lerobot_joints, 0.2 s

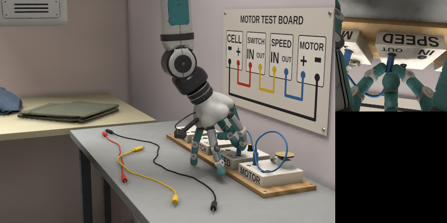R joints 31 62 115 -24 -32 -44, 539 -224 64, 57 -9 -82, 67 62 40, 75, tips 0 -108 138, 111 -36 129, 5 7 141, 12 -17 94, -14 -6 145. Torso joints 872. Base. Camera -40 -1259 383, 35 92 -20, 93 -36 -1
{"j1.pos": 30.9, "j2.pos": 61.8, "j3.pos": 115.0, "j4.pos": -23.6, "j5.pos": -32.3, "j6.pos": -44.1, "grip.pos": 48, "thumb_x.pos": 0.0, "thumb_y.pos": -107.6, "thumb_z.pos": 137.6, "index_x.pos": 111.5, "index_y.pos": -36.2, "index_z.pos": 129.4, "middle_x.pos": 4.6, "middle_y.pos": 7.4, "middle_z.pos": 140.8, "ring_x.pos": 12.1, "ring_y.pos": -16.6, "ring_z.pos": 93.6, "little_x.pos": -13.7, "little_y.pos": -6.3, "little_z.pos": 145.0, "t1.pos": 871.9, "forward.pos": 0.0, "left.pos": 0.0, "turn_left.pos": 0.0}

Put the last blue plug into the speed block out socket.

{"j1.pos": 30.8, "j2.pos": 62.2, "j3.pos": 114.7, "j4.pos": -23.8, "j5.pos": -32.0, "j6.pos": -43.8, "grip.pos": 56, "thumb_x.pos": 0.0, "thumb_y.pos": -124.6, "thumb_z.pos": 122.6, "index_x.pos": 111.7, "index_y.pos": -36.4, "index_z.pos": 129.2, "middle_x.pos": 8.4, "middle_y.pos": 12.7, "middle_z.pos": 141.1, "ring_x.pos": 12.1, "ring_y.pos": -16.7, "ring_z.pos": 93.3, "little_x.pos": -20.0, "little_y.pos": -8.1, "little_z.pos": 145.2, "t1.pos": 871.5, "forward.pos": 0.1, "left.pos": -0.1, "turn_left.pos": 0.0}
